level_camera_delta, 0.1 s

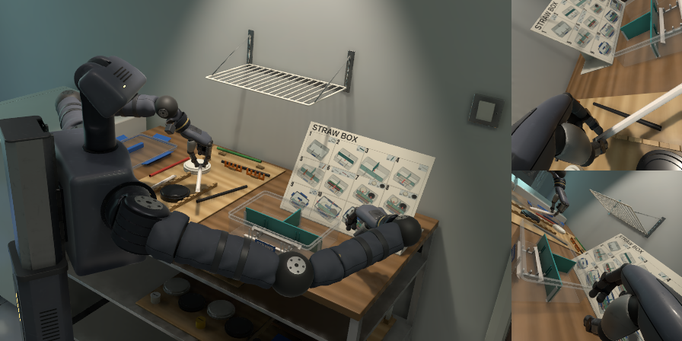R 313 788 1307, -16 87 47, -29 -50 82, 26, tips 15 26 124, 24 67 125, 6 67 125, -10 40 66, -22 39 59. L -134 790 1700, 3 100 10, -100 3 -5, 1, tips 15 -35 124, 16 -58 126, 6 -45 64, -10 -43 57, -22 -41 52. Base. Camera 1705, 3 43 90, 100 -6 0

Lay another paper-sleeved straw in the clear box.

R500500500500500500501t500500500i501501500m500500500r500500500l500500500 L533500459502484498499t501493498i501508498m500500500r500500500l500500500 B500500500
